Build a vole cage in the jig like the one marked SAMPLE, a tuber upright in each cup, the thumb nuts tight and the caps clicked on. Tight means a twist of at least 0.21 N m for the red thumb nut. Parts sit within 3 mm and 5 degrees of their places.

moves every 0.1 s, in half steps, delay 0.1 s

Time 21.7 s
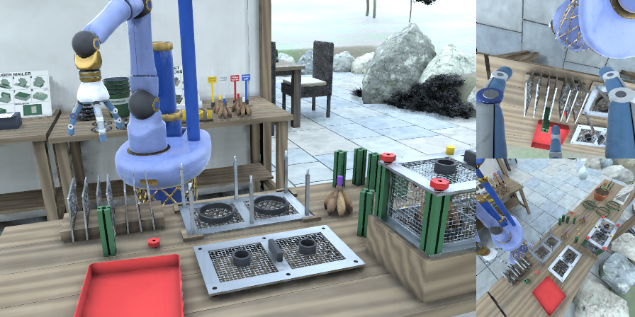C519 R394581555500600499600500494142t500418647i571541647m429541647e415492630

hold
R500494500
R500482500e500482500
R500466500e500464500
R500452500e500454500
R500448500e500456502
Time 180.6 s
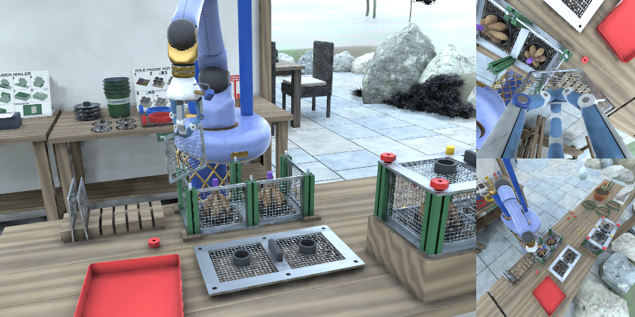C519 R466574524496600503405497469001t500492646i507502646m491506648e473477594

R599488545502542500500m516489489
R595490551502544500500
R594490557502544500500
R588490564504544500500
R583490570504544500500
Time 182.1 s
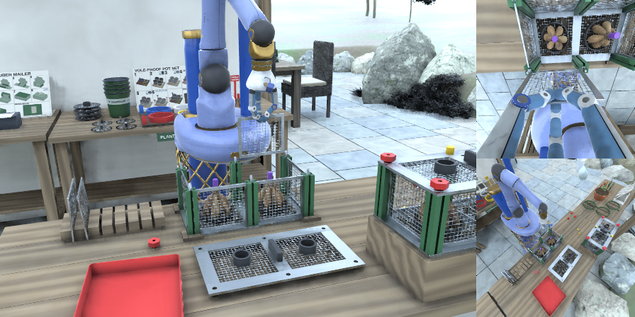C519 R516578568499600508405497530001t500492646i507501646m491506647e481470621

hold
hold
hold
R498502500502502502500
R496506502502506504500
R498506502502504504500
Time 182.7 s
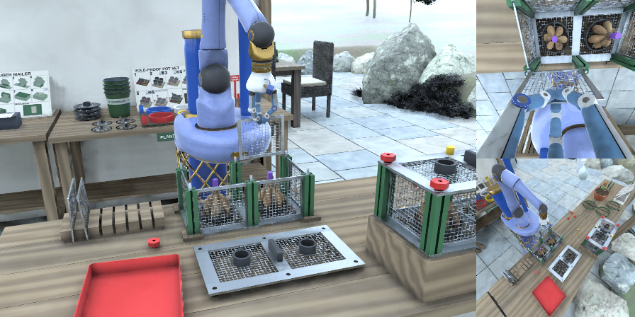C519 R516578567499600508405497530001t500492646i507501646m491506647e482470620

hold
hold
hold
Rt500508496m516488489
hold
hold
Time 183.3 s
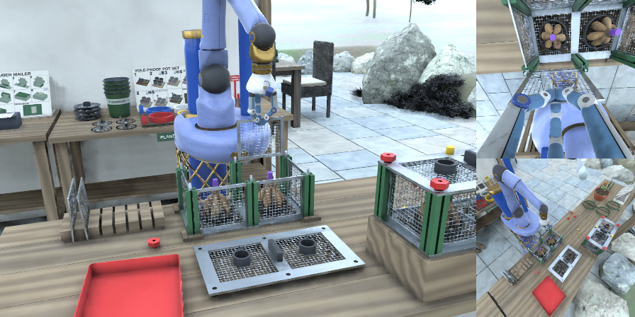C519 R516579568498600509405495532001t500492646i507501646m490506647e482471619

R498504500
R498510498500502500500
R500514498
R500514500
hold
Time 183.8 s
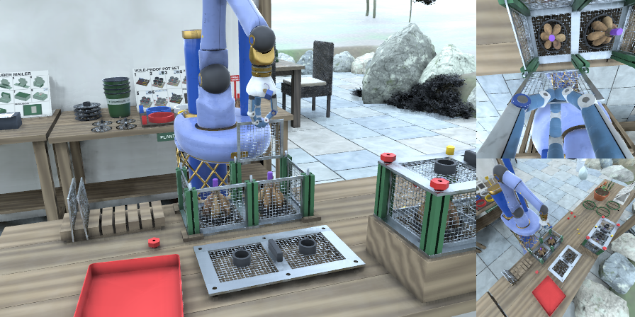C519 R515582568498600510406495533001t500492646i507501646m490505647e483471618

R500502500
hold
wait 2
R500522500
R500548500
R500566500
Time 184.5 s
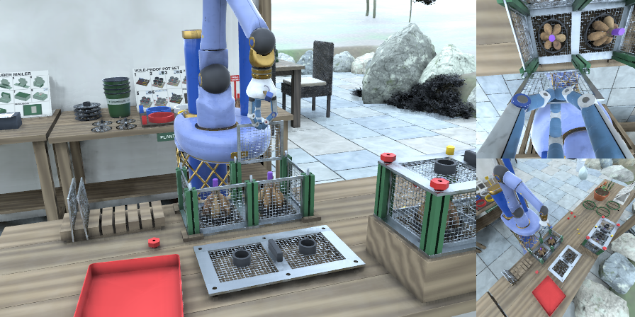C519 R515584568498600509406495533001t500492646i507501646m490505647e483471616

R500574500
R500576500e514518436
R498574500e514520434
R498562500
R500552502
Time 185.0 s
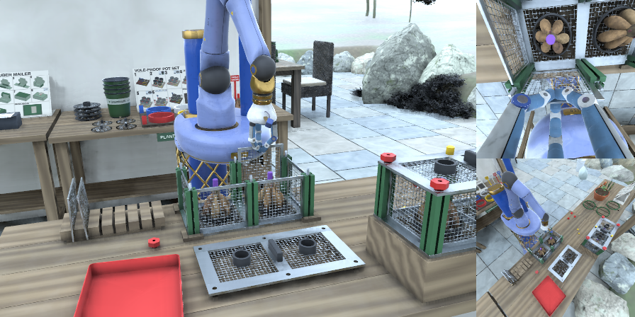C519 R515603568498599510406494533001t500492646i507501645m490505647e488475600

R500542500
R500530498
R500516500
Rt500510495
hold
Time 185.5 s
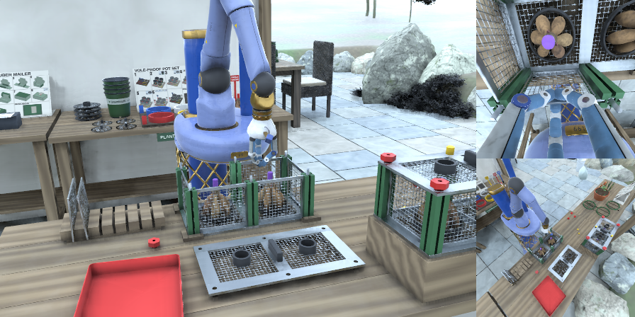C519 R516613568498599510406495533001t500492646i507501645m490505647e491479591

hold
Rt500505498i494498497m508494495
Rt500499500i500499500m501500500
Ri501500500m499500500
Rt500498500i501501500m499500500
Rt500498499i502501499m498500499
Rt500497499i502502499m498501499
Rt500495500i506505500m495503499
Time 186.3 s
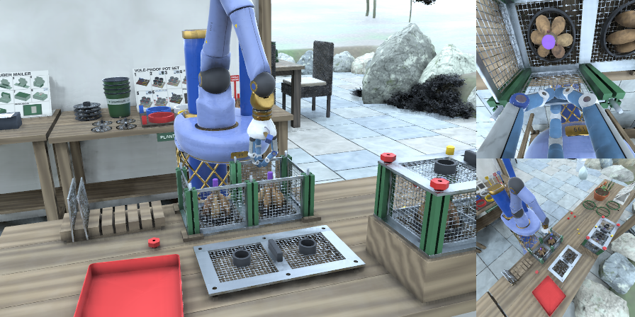C519 R516613568498600510406495533006t500489646i508502646m488507648e491479591

Rt500495501i506506501m497502499
Rt500496501
hold
hold
Rm501500500
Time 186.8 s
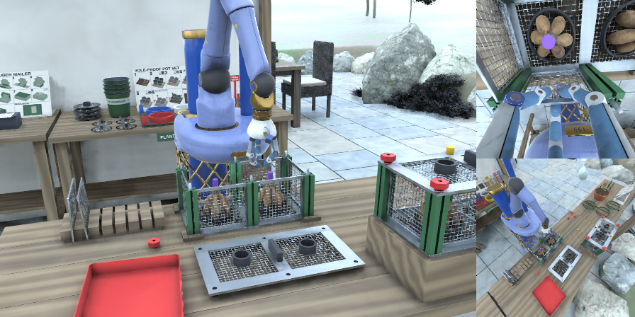C519 R516613568498600510406495533018t500484646i515508646m485509646e491479591

hold
hold
R497474494500498500500
R492452483498492498500
R475452452498478498500
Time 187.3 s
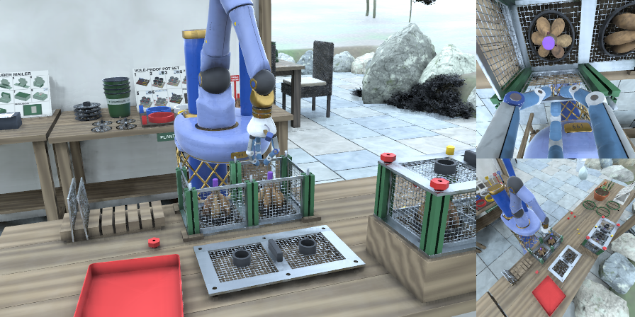C519 R515610567498600509405495532018t500483646i515508646m486509646e491478592

R458466422500464498500
R447478405500458500500
R437482410498458500500
R428484415498460500500
R422484421498462498500
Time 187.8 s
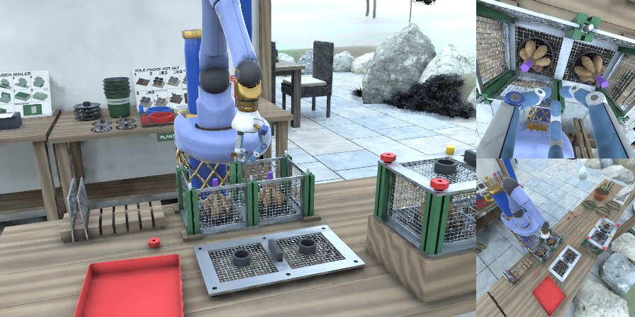C519 R503602546497600507400497500018t500483646i515508646m486509646e483478591

R416486424498462500500
R413488432498462500500e458514476
R408488439498462500500e454514478
R404488443498464500500e454512482
R401488451498464500500
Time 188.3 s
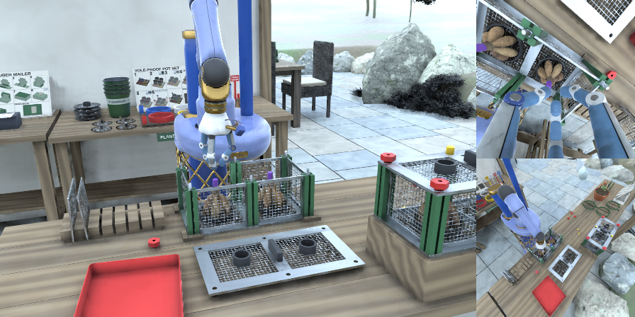C519 R480598528496600505406497466018t500483646i515508646m486509646e473481585

R399490457498466500500
R396490464498466502500
R392490468500466502500
R391490476500468502500
R390490480498468502500
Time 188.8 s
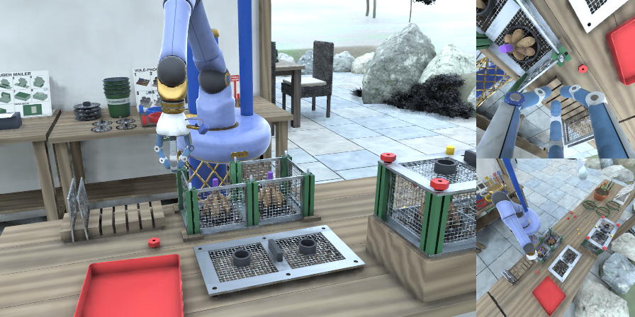C519 R452596517494600503421497439018t500483646i515508646m486509646e461485581

R388490489498468502500
R391492494500470500500e444518505
R389494499500470500500
R386494505500470502500
R389494511500472502500
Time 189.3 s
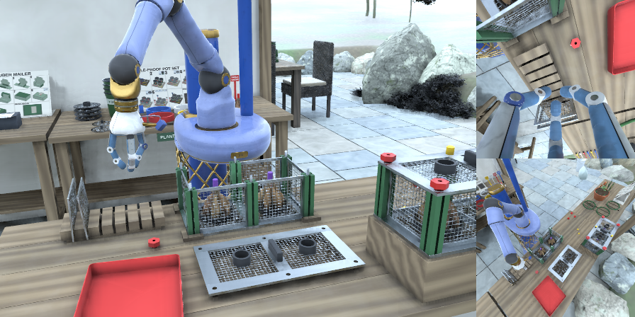C519 R423594515493600501441497419018t500483646i515508646m486509646e447489582

R389494517500472502500
R390496523498472502500
R396498526498472502500
R412502527500476502500
R436504520500482502500
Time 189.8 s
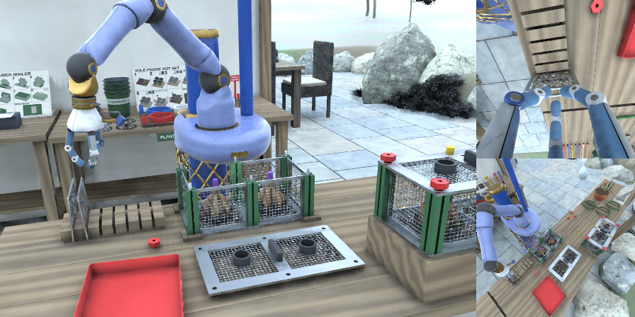C519 R394593520492600498464496407018t500483646i515508646m486509646e435494586

R465504511
R488502503500498502500
R500500500
hold
hold
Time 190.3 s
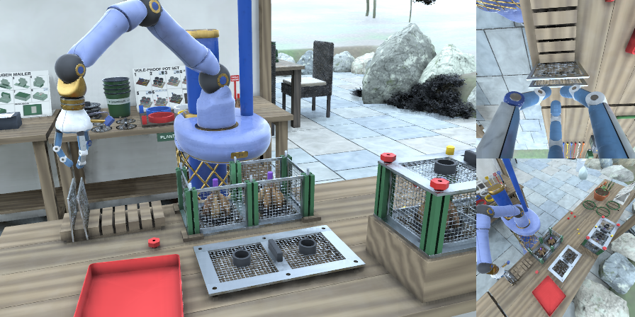C519 R388593522491600498469496405018t500483646i515508646m486509646e431497587

hold
hold
R502500498
hold
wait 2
R502530500e488512497
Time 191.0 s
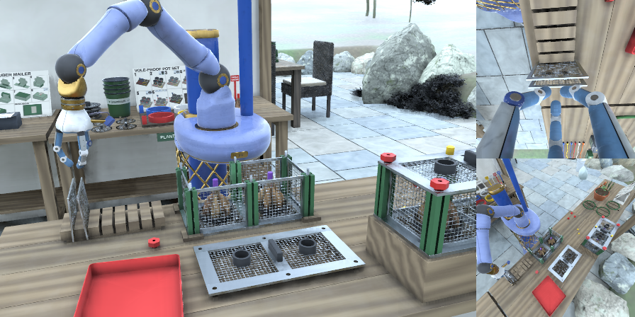C519 R388593522491600498469496405018t500483646i515508646m486509646e431497587

R502560498
R502572496
R502566496
R502556498
R500544500
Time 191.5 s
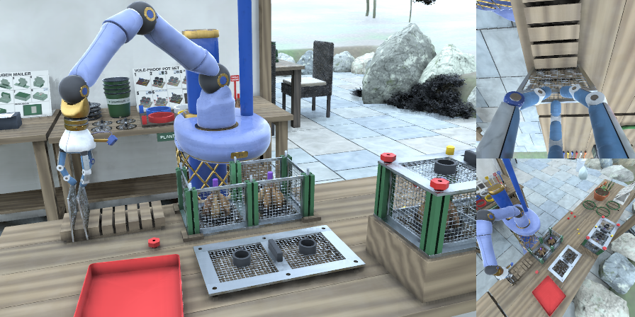C519 R389608521491600498469496405018t500483646i515508646m486509646e427502583

R500526500
hold
hold
Rt500502500i498499500m502499500
Rt500505500i496498500m504498500
hold
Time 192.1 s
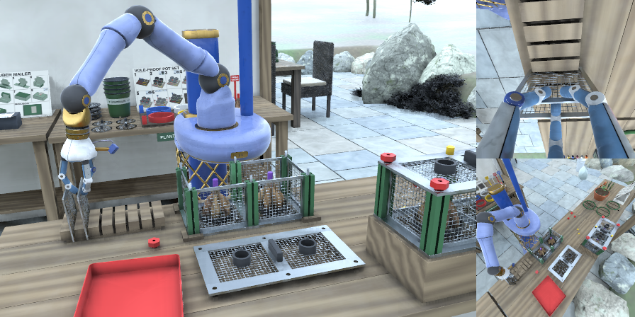C519 R389613521491600498469496405016t500484646i514508646m486508646e426505581

Rt500505500i496498500m504497500
Rt500505500i496498500m504497500
Rt500505500i496498500m500499500
Rt500499500i495498500m499500500
hold
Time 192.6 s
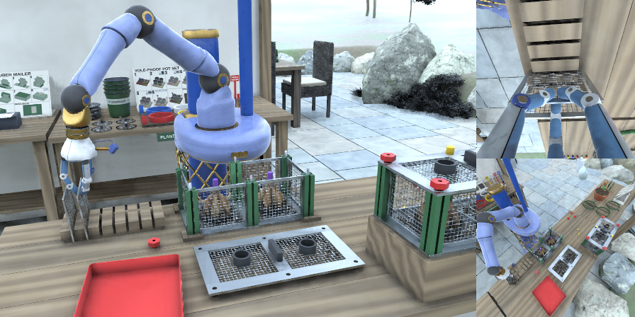C519 R389612521491600498469496405006t500491647i510505647m488507647e426505582

Ri495498499
Rt500503499i497499498m504497498
Rt500508497i492496495m510494495
R500496500t500512495i488494492m515492492
R500474500t500511495i487493492m515492491
R502448502i487494492
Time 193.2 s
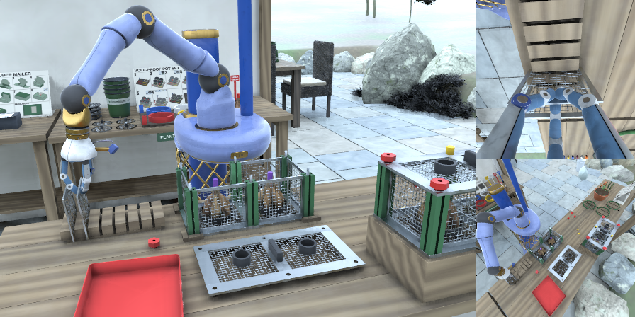C519 R389612521491600498469496405002t500492646i507503646m489506647e426505582

R511434505
R523432510t500509495
R548436520
R575442531500502500500m514491492
R592448537500512500500
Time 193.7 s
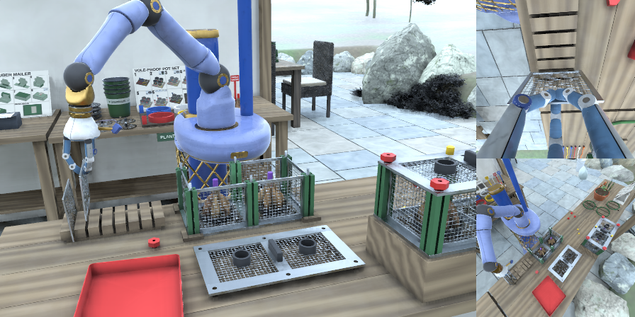C519 R394597523491600498469495405001t500493646i506503646m490506646e433495587

R596450537500526498500e562444540
R596452537502542496500
R594452539502554496500
R596454539500560496500
R596454539500562496500
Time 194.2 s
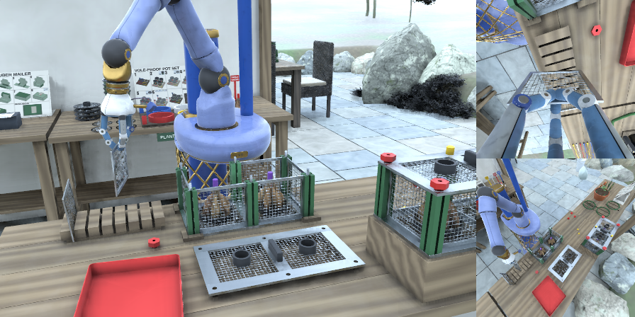C519 R418584533491600500444495417001t500493646i506503646m490506647e451480598

R596454539502562496500
R598456537502562496500
R600458539502564496500
R598460539504562498500
R600464539504562498500m513491492
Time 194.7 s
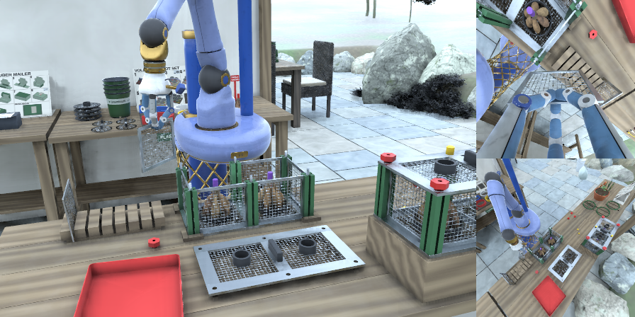C519 R443573543494600503409496459001t500493646i506503646m490506647e469472610

R602472540504562498500
R602484540502562500500
R598500539504560500500
R573524529504550500500
R542546516504538500500
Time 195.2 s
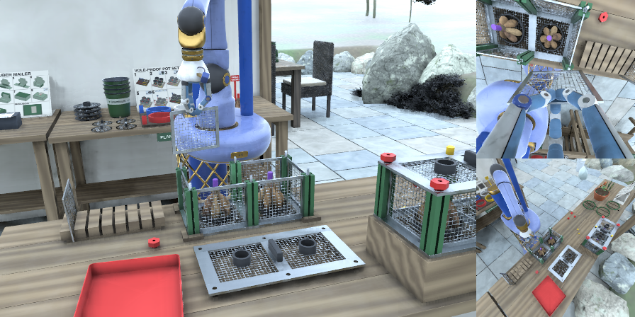C519 R469568554497600507401496513001t500493646i506503646m489506647e480470623

R519552506502522500500
R508544501
R502524500
hold
hold
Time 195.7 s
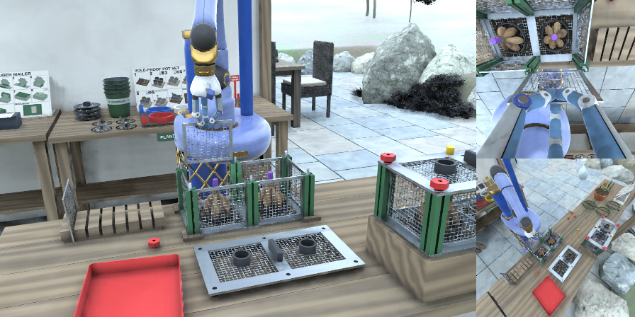C519 R475578556498600509405495530001t500493646i506503646m489506647e478471618

hold
hold
R498504498498498498500
R496508496496496498500
R496506498
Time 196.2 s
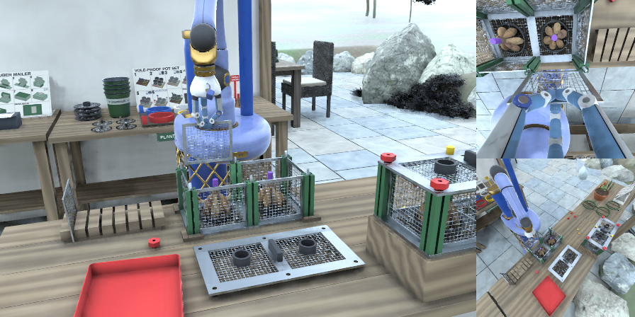C519 R475578556499600508405496529001t500493646i506503646m489506647e478471618

hold
hold
hold
hold
R500506500
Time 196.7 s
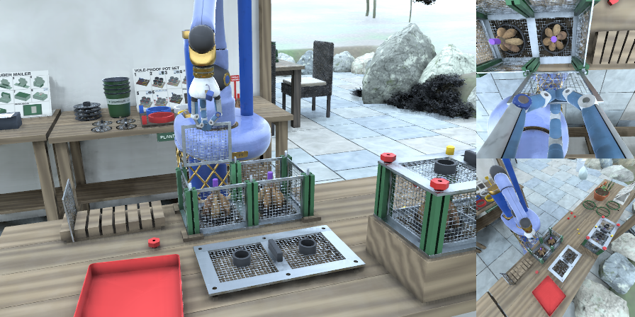C519 R474579556499600507404497528001t500493646i506503646m489506647e478471618

R500512500502500500500
R500514500
R500512498
R500506500
hold
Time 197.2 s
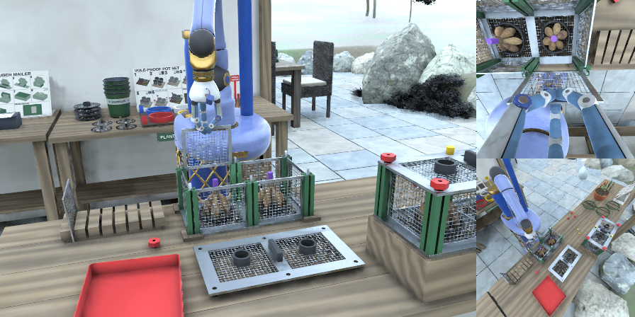C519 R474582556499600508404497528001t500493646i506503646m489506647e477471616

hold
R500522500
R500548500
R500566498
R500574500e462516441
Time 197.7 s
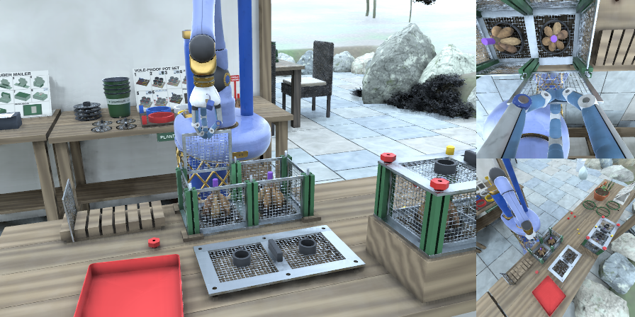C519 R474587556499600508404497528001t500493646i506503646m489506647e475471612

R500576500e460520436
R498576500e465524433
R500564500
R500552500
R500540500
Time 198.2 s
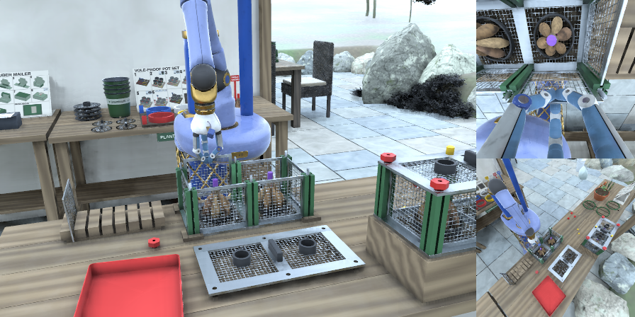C519 R474606556499600508404497528001t500493646i506503646m489506647e466477596

R500530500
R500516500
hold
hold
Rt500507496i491495494m510494494
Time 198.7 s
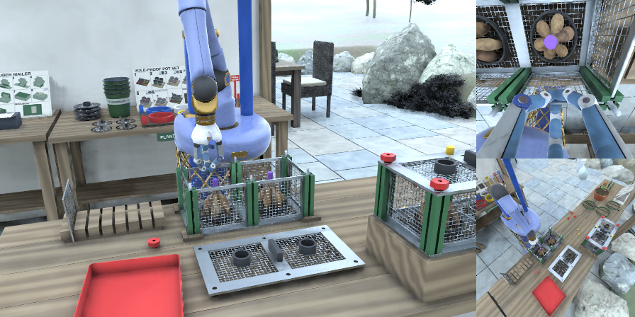C519 R475613556499600508404497528001t500493646i506503645m489506647e465480589

Rt500502499i497498498m504498498
Rt500499500i501500500m499500500
Rt500499500i501501500m499500500
Rt500498500i501501500m499501500
Rt500498500i502501500m499501500
R500500500t500494500i505503500m496503499
Rt500494500i506504500m496503499
Rt500494501i505504501m497502500
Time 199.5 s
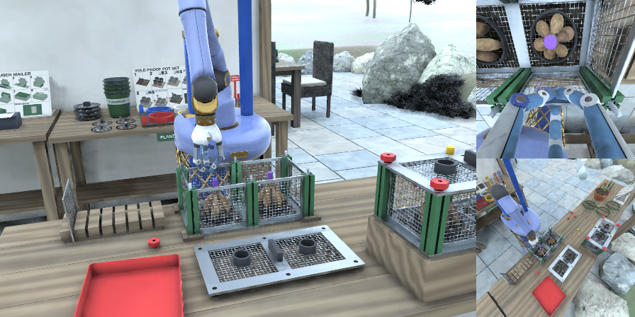C519 R475613556499600508404497528008t500489646i509504646m486508647e465480589

Rm500500501
hold
Ri501501500m502499500
hold
hold
R494472499
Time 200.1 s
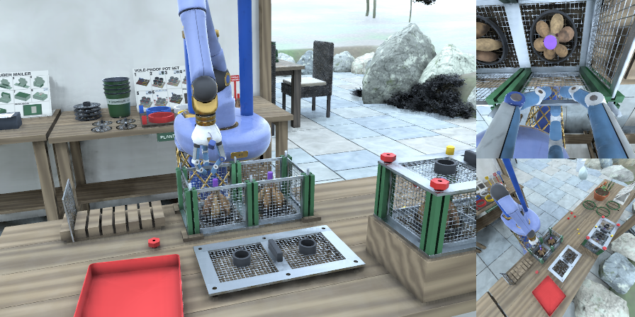C519 R475613556499600508404497528018t500483647i514508646m485509647e465480589

R483446494
R452442482
R421454469
R402468461502490498500
R396474460500478498500
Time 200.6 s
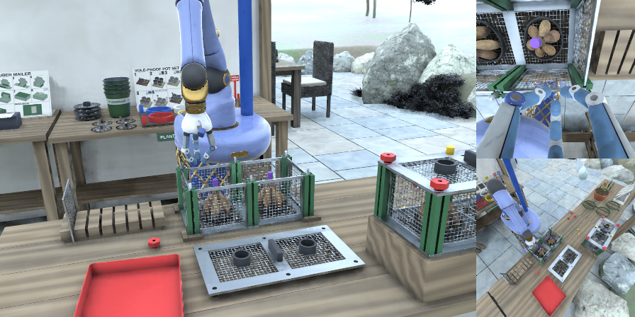C519 R465603552499600508404497528018t500483647i515509646m485509647e464476598

R394480460498460500500e451514497
R394484460498446500500e447516495
R394486460498440500500e445520493
R394486460496440500500e447522493
R396486460496440502500e445526493
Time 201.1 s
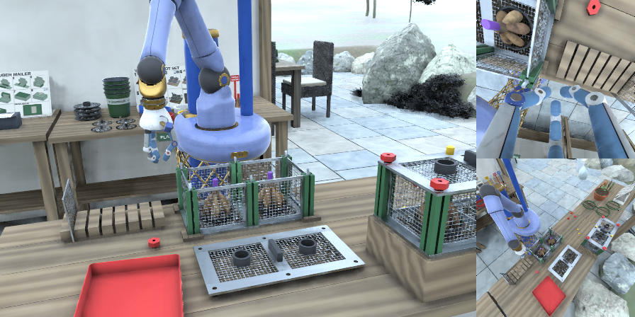C519 R438597541498600506400499491018t500483647i515509646m485509647e451480596

R396488460498438502500
R396490460498438502500
R394490460498440502500
R394490460498440502500
R394492458498438504500
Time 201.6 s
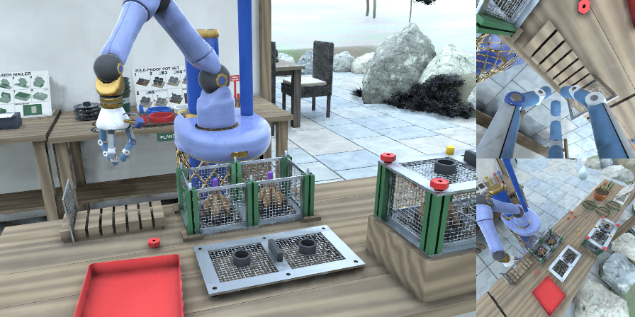C519 R410594531495600502420498440018t500483647i515509646m485509647e436489594

R395494458498438504500e441556488
R400496459500440504500e442560485
R412502466500450504500e454556482
R435508474498462504500e470544485
R466506485498478504500e485526491
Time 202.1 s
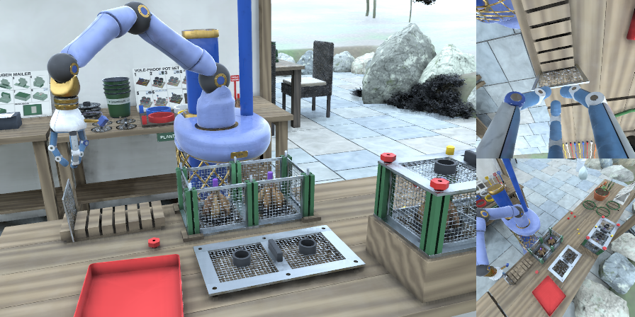C519 R383593521493600499460497408018t500483647i515509646m485509647e421503590

hold
hold
hold
hold
R504528498
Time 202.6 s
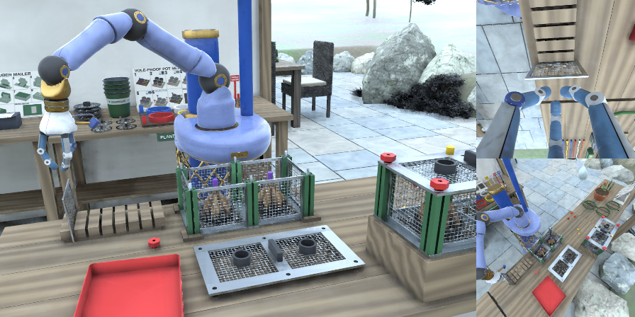C519 R379594519491600498469496405018t500483647i515509646m485509647e419507589

R506558497500498500500
R506568497
R504564500
R504554500
R502544500
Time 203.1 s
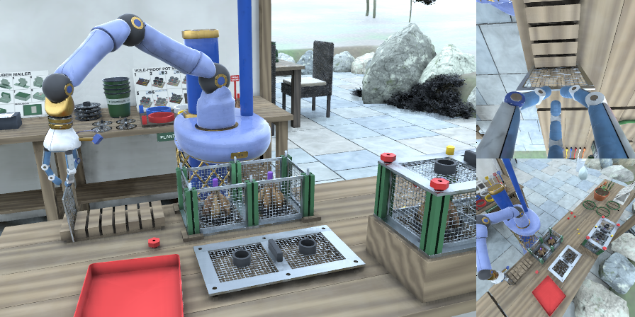C519 R380606518492600498470496405018t500483647i515509646m485509647e417511587

R500524502
hold
R500500500
Rt500504500i498499500m503498500
Rt500506500i496498500m505497500
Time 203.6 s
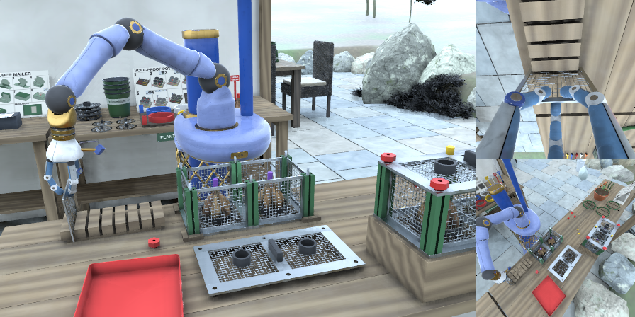C519 R380612518491600498470495405018t500483647i515509646m485509647e416513586

hold
Rt500506500i496498500m505497500
Rt500506499i496497500m501499499
Rt500501499i496497500
Ri495497500
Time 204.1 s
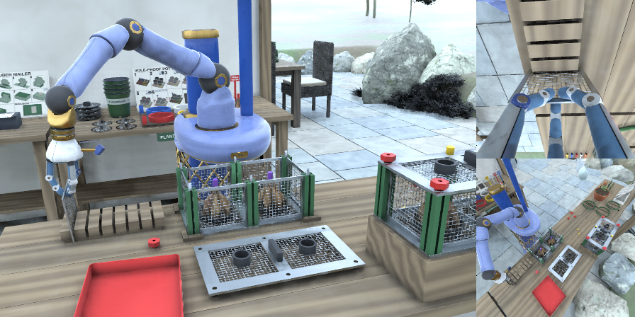C519 R380612518491600498470495405007t500490647i511506647m489507648e416513586

Ri495497499
Rt500501500i498500499m502499499
Rt500505498i494497496m507496496
Rt500509496i489495493m513493493
R500494500t500511494i486493491m515491491
R500472500
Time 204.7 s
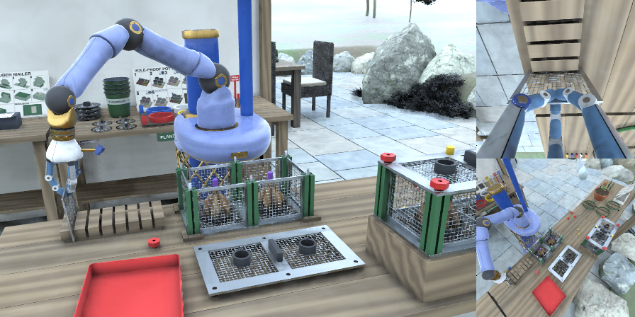C519 R380612518492600498470496405002t500492646i507503646m489506646e416514586

R502446500t500509495m514492492
R510432503e512466519
R527428505e518458522
R555434511e533444525
R586442516e547432528
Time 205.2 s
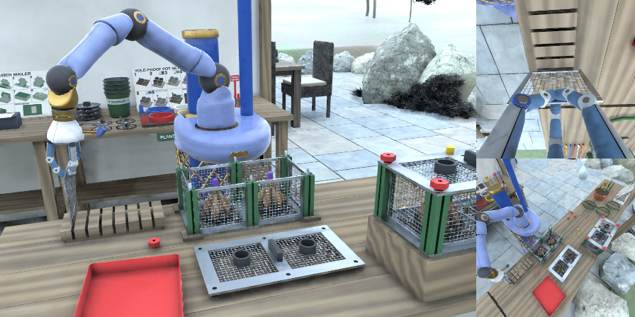C519 R384598519491600498470495405001t500493645i506502646m490506646e419506589

R602450520e553432527
R607456522e557436527
R609460522e559444527
R611460522e561448526
R611462522e563452526
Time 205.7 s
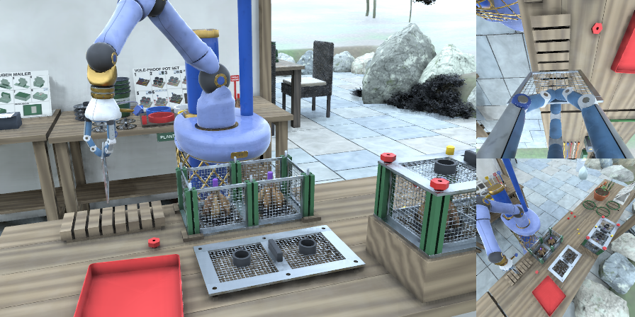C519 R410586525491600498470495405001t500493645i506502646m490506646e433489596

R610464520e563458524
R610466520e563462526
R611464522e565466526
R611464522e567470528
R611468522500502498500e565474528
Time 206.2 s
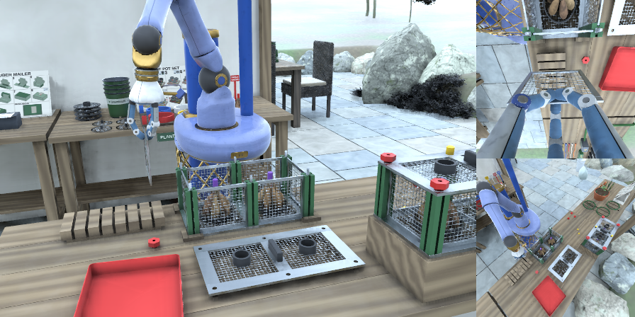C519 R439577530491600498470495405001t500493645i506502646m490506646e451478603

R611470522
R611470522
R612472519
R614474519
R615478521
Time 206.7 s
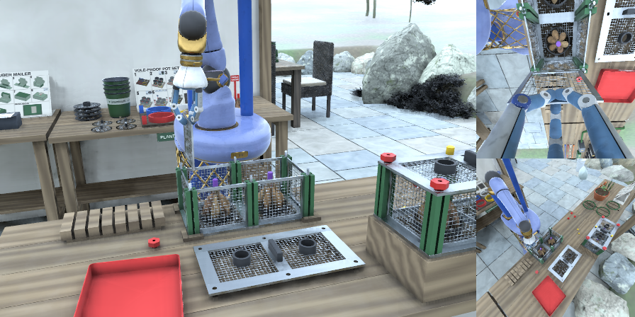C519 R468569536491600497469495405001t500493645i506502646m490506646e468472610

R615484521
R615494521
R610508520
R586530516e483506467
R555546509500500498500
